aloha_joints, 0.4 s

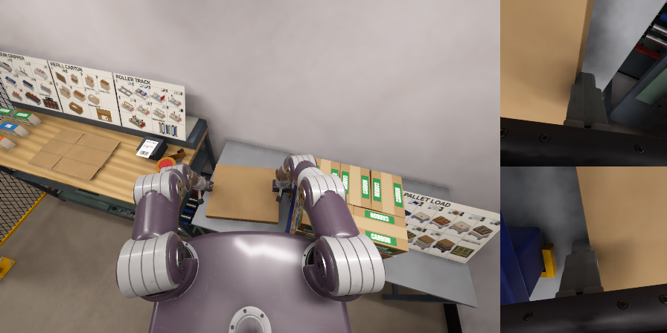R joints -5 99 16 46 -10 20 20, 473 -167 56, 1 -6 -100, 9 99 -6, 0. L joints 11 95 33 31 54 15 -68, 503 226 52, 24 -17 -96, 12 98 -15, 0. Torso joints 921. Base. Head 0 58. Camera 14 1 1082, 53 0 -85, 0 -100 0
[0.190, 1.651, 0.580, 0.535, 0.934, 0.268, -1.186, 0.00, -0.084, 1.722, 0.271, 0.807, -0.180, 0.342, 0.342, 0.00, 0.921, 0.000, 0.000, 0.000, -0.001, 1.013]

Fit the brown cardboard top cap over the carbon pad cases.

[0.189, 1.508, 0.710, 0.561, 0.981, 0.282, -1.235, 0.00, -0.090, 1.610, 0.313, 0.900, -0.165, 0.320, 0.334, 0.00, 0.921, 0.000, 0.000, 0.000, -0.003, 1.013]
